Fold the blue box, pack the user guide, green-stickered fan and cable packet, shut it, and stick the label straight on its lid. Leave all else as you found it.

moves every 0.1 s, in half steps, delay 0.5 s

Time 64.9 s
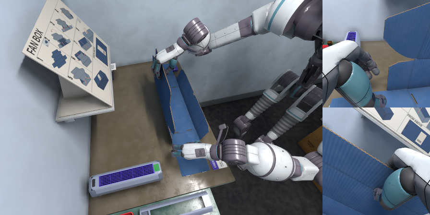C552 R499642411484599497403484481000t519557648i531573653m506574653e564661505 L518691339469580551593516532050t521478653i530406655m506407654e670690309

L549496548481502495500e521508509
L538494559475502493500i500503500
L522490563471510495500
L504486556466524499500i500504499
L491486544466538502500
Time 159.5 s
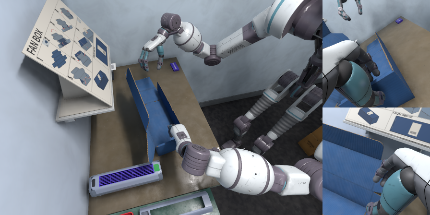C552 R484646435496590457411476460050t521522653i530593655m506593654e586679503 L513681344488596524533527410035t521470653i530412655m506415655e633656290

L514502528506446499500
L511502531504446501500
L511504531503448500500
L511502531503448500500
L512504530503446500500
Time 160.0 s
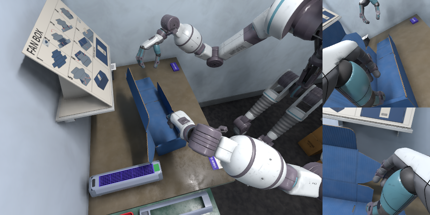C552 R479652445493588454404481479050t521523653i530593655m506593654e591682503 L514665347488598519553522418034t521469653i530415654m506415655e634651284

L512506530503446500500
L512504530503446500500
L510502530503446500500
L510504530501446498500
L510506530501446498500
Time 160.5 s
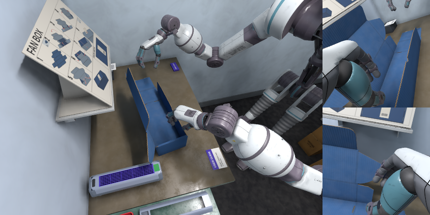C552 R479652445493589454404481479050t521523653i530593655m506593654e591682503 L517665355482597514585523452034t521469653i530415654m506415655e642659285

L510512530501446498500
L509524527500452497500
L507544520498466499500
L503558512498480499500e514524531
L502570504e526520512
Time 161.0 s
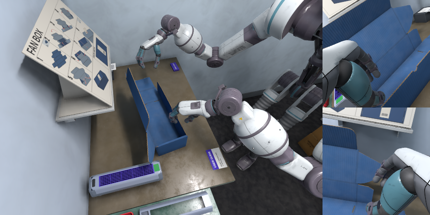C552 R479652445493589454404481479050t521523653i530593655m506593654e590682503 L520666362477597508597523497034t521469653i530415654m506415655e642671298

L500568500e528518504
L500574500e532520504
L499560502t500498500i500502500m499503500e526516502
L500534500t500496500i500504500m499505500
Li500504500m500505500
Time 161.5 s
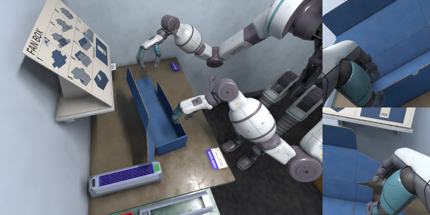C552 R479652445493589454404481479050t521523653i530593655m506593654e591682503 L521671367476597502593522529034t521469653i530415654m506415655e641680313

Lt500496500i500504500m500506500
Lt500496500i500505500m500506500
Lm500506500
Lt500496500i500505500m500506500
Lt500496500i500505500m500501499
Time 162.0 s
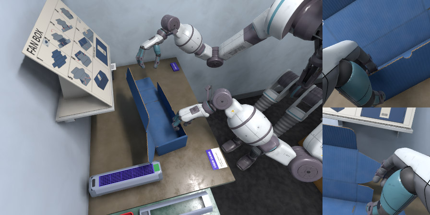C552 R479652445493589454404481479050t521523653i530593655m506593654e591682503 L521688367477597501593522531030t521468653i530416654m506418655e647683314

Lt500496500i500505500
Lt500496500i500505500
Lt500496500i500499500m500499500
Lt500496500i500499499
Lt499496500
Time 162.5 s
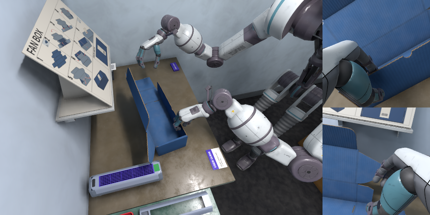C552 R479652445493589454404481479050t521523653i530593655m506593654e590682503 L521688367477597501593522531018t522462653i530423655m506425655e647683313

Lt499496500
Lt500496500i500499500
Lt500496500
Lt500496500
Lt500499499i500501500m500501500
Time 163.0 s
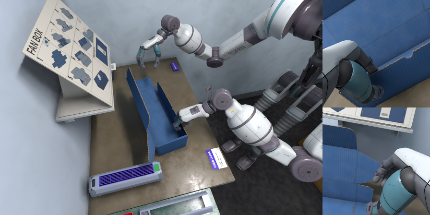C552 R479652445493589454404481479050t521523653i530593655m506593654e591682503 L521688367477597501593522531011t522457653i530426655m506425654e647683314

Lt501489496i500508498m500504499
Lt500499500i500501500m500502500
Li500498500m500504500
Lt500499500i500502500m500501500
L500502500t502484493i499512496m501505498
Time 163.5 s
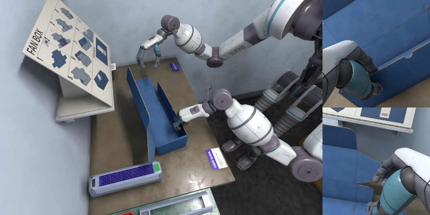C552 R479652445493589454404481479050t521523653i530593655m506593654e591682503 L521688367477597501593522531005t521451653i530424654m506425654e647683314

Lt504472486i499520492m501509495
Lt504470484i499521491m501511494
Lt504471485i500521491m500511495
hold
hold
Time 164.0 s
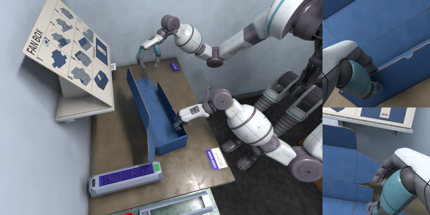C552 R479652445493589454404481479050t521523653i530593655m506593654e591682503 L521688367477597501593522531001t522448653i530426654m506428654e647683313

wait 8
L500502500
L498506499
L497512500
L497516500
L497516500
hold
L497518500
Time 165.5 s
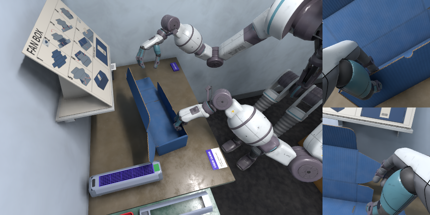C552 R479652445493589454404481479050t521523653i530593655m506593654e591682503 L521688367477597501593522531000t522446651i531428653m506429653e648683314

hold
hold
Lt503472486i498521491
R489516504498498499500
R470552512492496497500
R454588520488496496500
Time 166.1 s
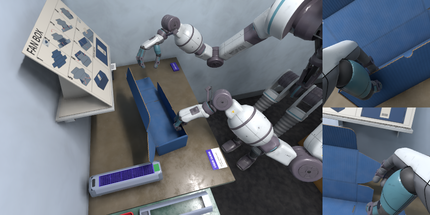C552 R479652445493589454404481479050t521523653i530593655m506593654e591682503 L521688367476597501592523531000t522445651i532428653m505429653e648684314

R449604524486496495500
R448604525486496495500e508514476
R447604523485494496500
R445598513487496497500
R441586495491498498500
R442570470496500499500
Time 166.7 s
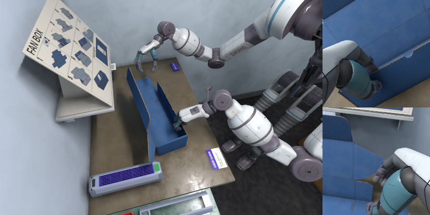C552 R473663447496586449404482477050t522523653i530593655m506593654e592684502 L521688367476597501592523531000t523445651i532428653m505429653e648684314

R451554449498500499500
R470536437
R500518437e505516464
R531508450503502502500e531524476 Lt502473487i497522491
R554504479505500504500e551526499
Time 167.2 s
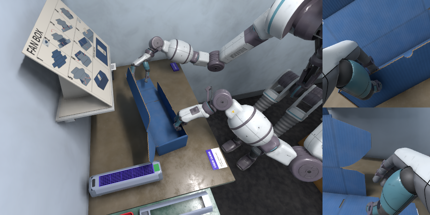C552 R460687449502580440405483475050t521523653i530593655m506593654e591685496 L521688367476597501592523531000t523445651i532428653m505429653e648684314

R564502499509500505500e559522518
R568500500514500505500e560520521
R565496484520500507500e553516516
R560492468524496508500e541512512
R550488458527490511500i499497499
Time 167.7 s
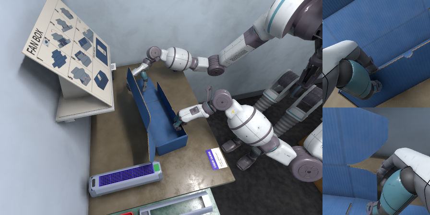C552 R460693436501581441405483475050t522523653i530594655m506593654e589688487 L521688367476597501592523531000t522445651i530428654m505429653e648684314

R533486457529476515500
R516488459527464518500i500497499
R506490462521454519500t500499500 L497518498
R504492465515450519500
R502494468509446517500
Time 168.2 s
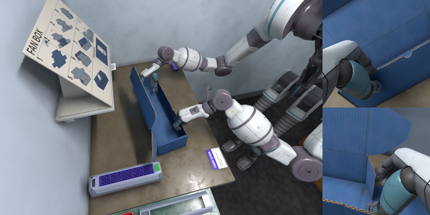C552 R476692433496589454406481472051t521523653i530595655m506593654e603692491 L521688367476597501592523531000t521445651i528428654m505429653e648684314

R497498468506448515500i501500501e457472517
R490500467506452512500i501501501
R482502464505462509500
R477500467506474505500i500501500m500501501
R478500473503484502500
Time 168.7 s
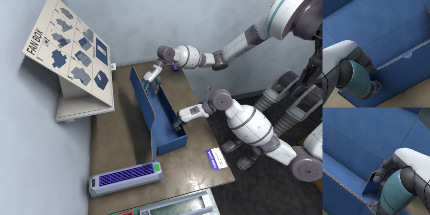C552 R480689424493595471426475437049t521523653i529591654m506593654e598687500 L521688367476597501592523531000t521445651i528428654m505429653e648684314

R485500483m500502501
R494502495500498500500
hold
hold
hold
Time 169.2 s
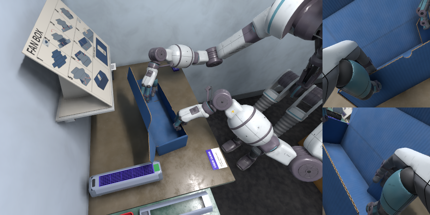C552 R477689416494596474454474415049t521523653i530592655m506592654e586680501 L521688367476597501592523531000t521445651i528428654m505429653e648684314

hold
R496504499 L498520499
Rm500502500 Lt503474488i501522490
R496504499
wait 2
R498504532495508496500
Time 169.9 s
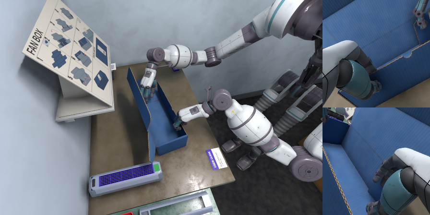C552 R476689415494596474456474414050t521523653i530593655m506593655e583679500 L521688367476597501592523531000t521445651i528428654m505429653e648684314

R500504566489516491500m499500499
R500504588486520492500
R498504592486520495500e546510528 Lt505471486i502521492
R488506597493518502500m500499500e544506529
R485510602500516510500e544504531
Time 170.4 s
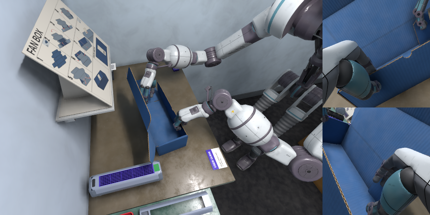C552 R476689415494596473456473414050t521523653i530593655m506594655e583679500 L521688368476597501592523531000t520445651i527428653m505429653e648684314

R510516596504512518500e569512535
R547526579504510521500e601524530
R575530543503506520500e617532515
R582532505501502516500 L500518497
R561532464500500510500
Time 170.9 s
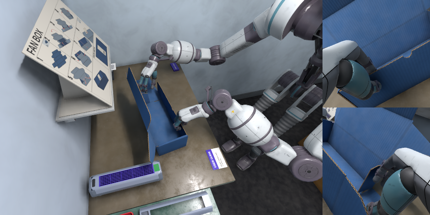C552 R476689435493593465442467425050t521523653i530593655m505594654e593681507 L521688367476597501592523531000t521445651i528428654m505429653e648684314

R529528439500498503500
R492516438500492500500 L498520499
R465508453501486498500
R451502462500478500500e420486489
R451502459498468499500e409480488
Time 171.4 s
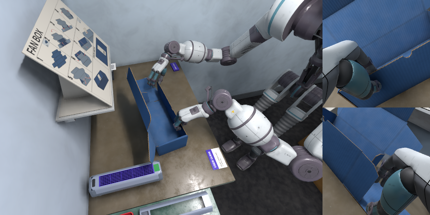C552 R488695450474591467443458429050t521523653i530593655m505593654e617687512 L521688367476597501592523531000t521445651i528428654m505429654e648683314

R461502452498462499500t500501500e407476486
R469500451500460500500e411472484
R483502449500458500500t500503500e420476479
R492502448500458500500
R501502450501458498500t501504500m501501501 L498520499
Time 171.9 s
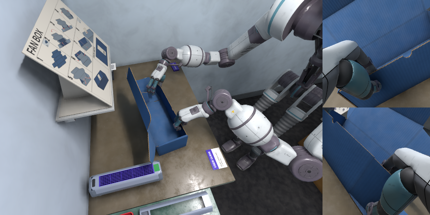C552 R484698437477591465452458423051t521521653i530593655m505593654e612688508 L521688367476597501592523531000t521445651i528428654m505429654e648684314

R507502452501460498500
R515502454500460497500
R524502456500458497500
R532502459500458500500t501503500
R538502464500460500500
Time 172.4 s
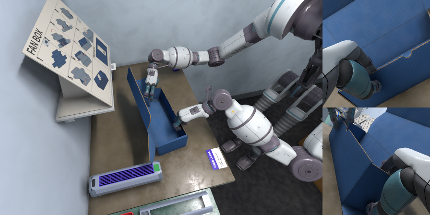C552 R480698425491591459483458411051t521521653i530593655m505593654e591682504 L521688367476597501592523531000t521445651i528428654m505429654e648684314

R543502470501464498500
R547502475500468497500
R549504485500474497500
R542500492501482498500
R512480491t500501499
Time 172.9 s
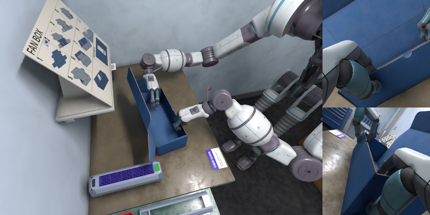C552 R486698415505591458513458410050t521522653i530593655m506594655e578677497 L521688367476597501592523531000t521445651i528428654m505429654e648684314

R479454491501502498500
R462430496502508501500 L495518496
R464416500504508501500
R472406506504510501500t501500500 L497518498
R478404516503514502500
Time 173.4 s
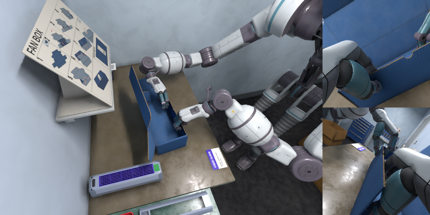C552 R499697410516591461536458417049t522524653i530593655m506594655e575676495 L521688367476597501592523531000t521445651i528428654m505429654e648684314

R481428541499526502500t501499501
R484460563492540501500t500499501
R485486579486548499500
R486496580483550499500e585540543
R487500579484550501500e591542532
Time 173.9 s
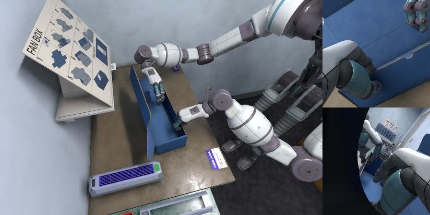C552 R491677410513592463531461413049t521524653i530593655m506594655e568670495 L521688367476597501592523531000t521445651i528428654m505428654e648684314

R489506580484552501500
R494514586486552502500
R500526591485550503500
R505536595485548506500
R508544597485548509500
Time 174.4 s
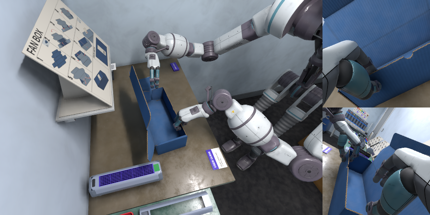C552 R487668426498588453499453412050t522523654i530593655m506594655e579673507 L521688367476597501592523531000t521445651i528428654m505428654e648684314

R513550598487548510500
R513552598487548510500e614550454
R513554598487548510500e604546444
R512550590488544509500e590538443
R508536559494530505500
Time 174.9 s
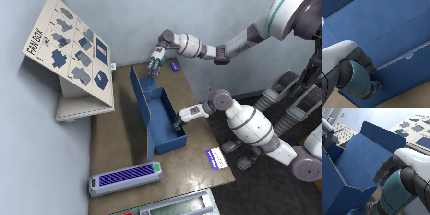C552 R486672449474581448464442427050t522523654i530593655m506594655e605684511 L521688367476597501592523531000t521445651i528428654m505428654e648683314

hold
hold
L497520498
hold
R499510502500502500500 L491512495502498491500
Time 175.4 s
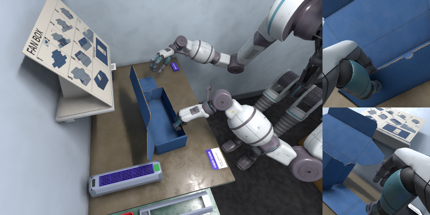C552 R488682471450573454446432450050t522523654i530593655m506594655e631695501 L521688367476597501592523531000t521445651i528428654m505428654e648684314

R501526506500504500500 L478496493506498479500
R502538507499506502500 L466480489508500470500
R504542508499508502500 L460466487510500467500
R505542509499508502500 L464460488510500467500e416444501
R507540510499508502500 L465460490510500467500e414430487
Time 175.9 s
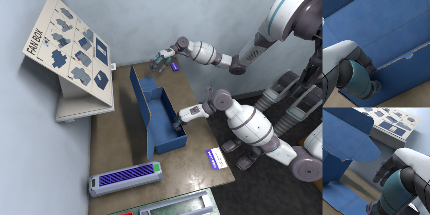C552 R488684474446572456444431454050t522523654i530593655m506594655e634696499 L521688367476597501592523531000t521445651i528428654m505428654e648684314

R494532505 L470468490507500475500e431436482
R471520495 L484484495505500486500e465464490
R453508486
R447500484
R448502485501502498500
